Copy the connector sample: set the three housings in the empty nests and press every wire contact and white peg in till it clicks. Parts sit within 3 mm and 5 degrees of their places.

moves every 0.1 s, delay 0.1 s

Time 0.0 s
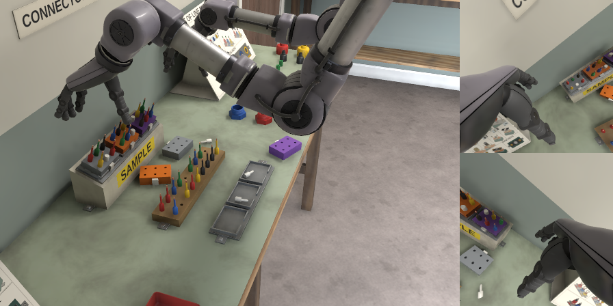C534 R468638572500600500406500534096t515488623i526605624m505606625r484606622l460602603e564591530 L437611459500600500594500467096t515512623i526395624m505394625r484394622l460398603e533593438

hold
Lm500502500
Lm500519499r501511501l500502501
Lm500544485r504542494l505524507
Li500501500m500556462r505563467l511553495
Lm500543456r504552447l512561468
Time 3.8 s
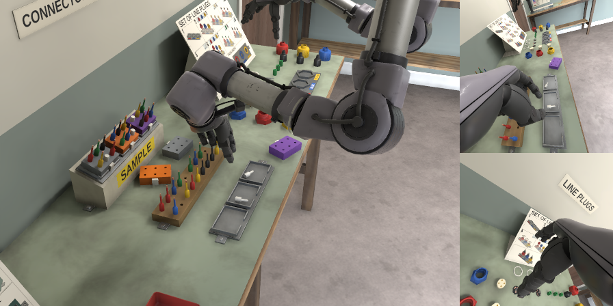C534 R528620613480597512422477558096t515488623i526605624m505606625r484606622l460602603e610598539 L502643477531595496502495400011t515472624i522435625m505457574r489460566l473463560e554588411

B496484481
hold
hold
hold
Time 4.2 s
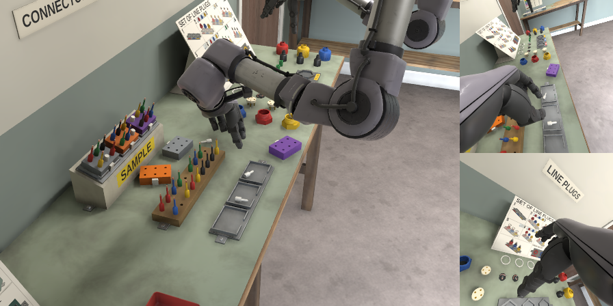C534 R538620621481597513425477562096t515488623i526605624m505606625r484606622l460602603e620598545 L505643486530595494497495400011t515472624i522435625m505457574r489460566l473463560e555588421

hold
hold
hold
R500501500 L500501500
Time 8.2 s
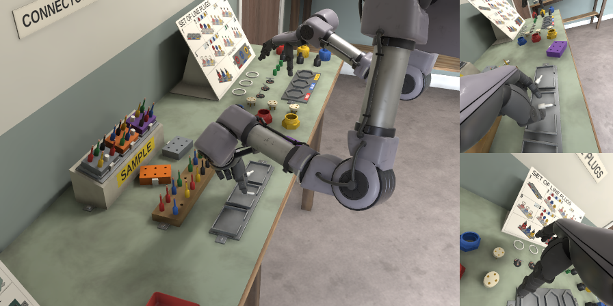C534 R538655621481597513425477562096t515488623i526605624m505606625r484606622l460602603e620634545 L509680492531595498510495401011t515472624i522435625m505457574r489460566l473463560e561627425

L501506505500502500500
L501509505
L500511502
L499510499
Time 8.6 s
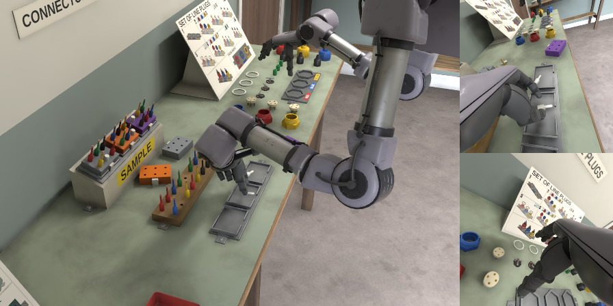C534 R538655622481597513425477562096t515488623i526605624m505606625r484606622l460602603e620634545 L509683494531595498509495400011t515472624i522435625m505457574r489460566l473463560e562628428

L500506499
hold
hold
L500501500
hold
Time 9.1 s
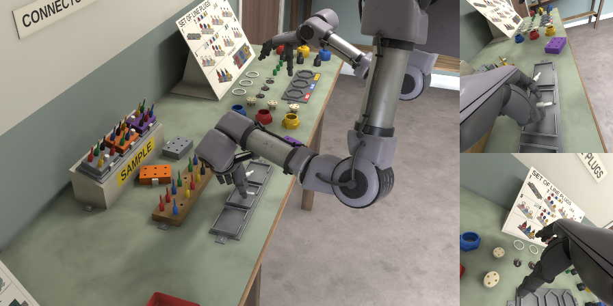C534 R538656621481597513425477562096t515488623i526605624m505606625r484606622l460602603e620634545 L509685493531595498509495400011t515472624i522435625m505457574r489460566l473463560e562629429

Lt501499500i500501500
Lt500495500i499504500
hold
Lt500496500i500505500
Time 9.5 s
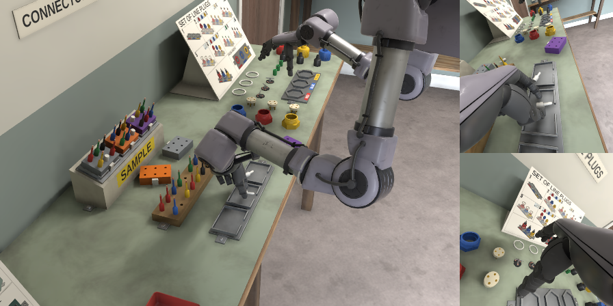C534 R538656621481597513425477562096t515488623i526605624m505606625r484606622l460602603e620634545 L509685493531595498509495401008t515470624i522437626m505457574r489460566l473463560e562629429

Lt500496500i499505500
Li499505500
Lt500497500i499505500
Lt500496500i499505500
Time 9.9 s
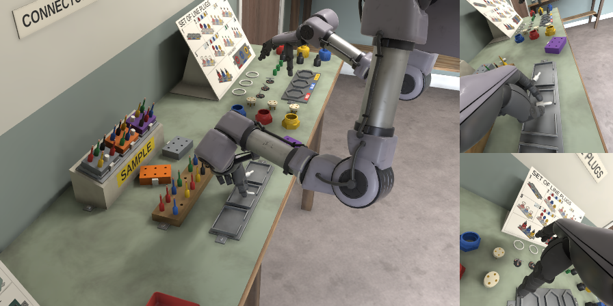C534 R538656621481597513425477562096t515488623i526605624m505606625r484606622l460602603e620634545 L509685493531595498509495401001t515465624i521443626m505457574r489460566l473463560e562629429

Lt501500500i500502500
Lt501495498i500506497m500500499r500500499l500500499
Lt501490496i499510495m500500497r500500497l500500497
Lt501487496i499512495
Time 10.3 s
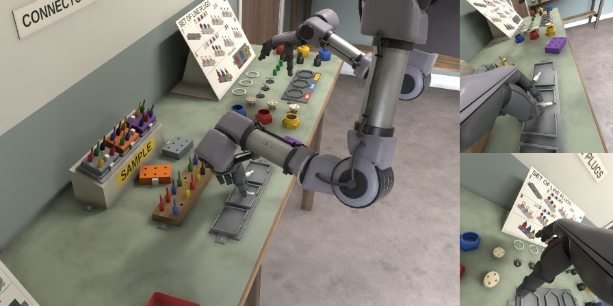C534 R538656621481597513425477562096t515488623i526605624m505606625r484606622l460602603e620634545 L509685493531595498509495401000t515465624i521445625m505457574r489460566l473463559e562629429

Lm500500497r500500497
Lt502492498i499506498m500500497r500500497l500500498
L500500500t502494498i500504498m500500497r500500497l500500498
Lm500500497l500499498
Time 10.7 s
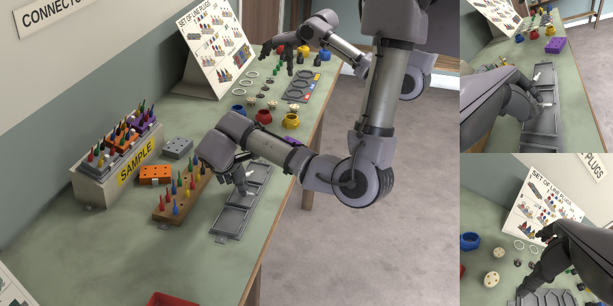C534 R538656621481597513425477562096t515488623i526605624m505606625r484606622l460602603e620634545 L509685493531595498509495401000t514464624i521446625m505457570r489460562l473463556e562629429

Lr500499499
L500499500i500506498
L500494500
L499488497500501500500
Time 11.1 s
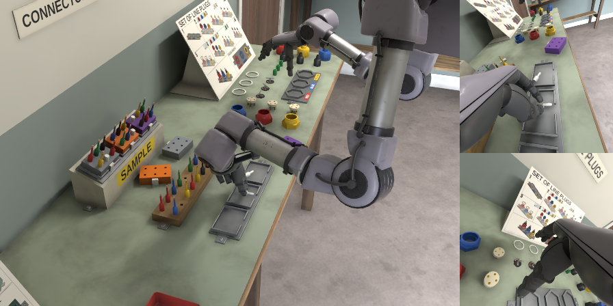C534 R538656621481597513425477562096t515488623i526605624m505606625r484606622l460602603e620634545 L509685493531595498509495401000t515462623i521447624m505457567r489459560l473462554e562629429

L497486485500503499500m500500501
L493487470500506498500t501497500i500504499m500499500
L488493453499508498500t500504502i500496502m500500507r500501506l500501505
L484499443499509497500t500501502i500499502
